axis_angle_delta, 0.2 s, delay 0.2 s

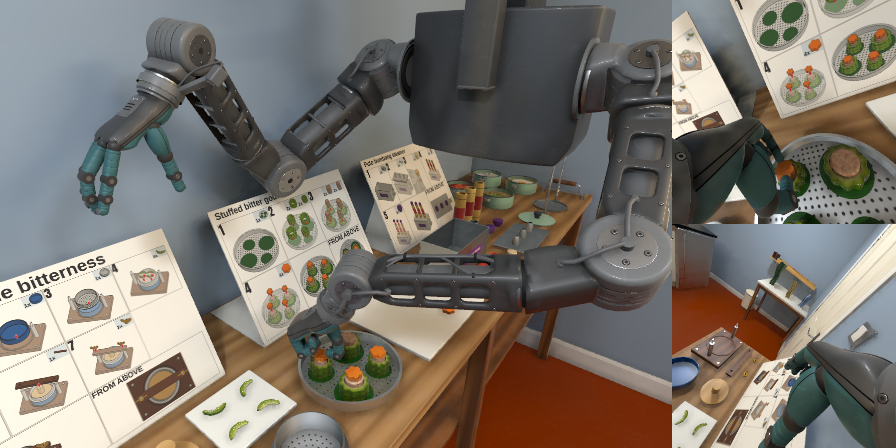R 621 -264 1224, 0 0 -100, 100 0 0, 96, tips 15 -12 123, 21 106 124, 4 106 125, -13 107 122. L 422 -106 883, -13 10 -99, -30 94 14, 12, tips 18 -27 107, 18 -64 108, 7 -45 63, -10 -42 56. Camera 888 315 1427, -71 -58 -40, -63 77 0

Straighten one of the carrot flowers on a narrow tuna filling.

right position: 0.0 0.0 0.0; thumb: 0.0 0.0 0.0; index: 0.0 0.0 0.0; ring: 0.0 0.0 0.0
left position: 0.0 -0.1 -0.1; gripper: 0.9; thumb: 0.0 0.0 0.0; index: 0.0 0.0 0.0; middle: 0.0 0.1 0.1; ring: 0.0 0.0 0.0
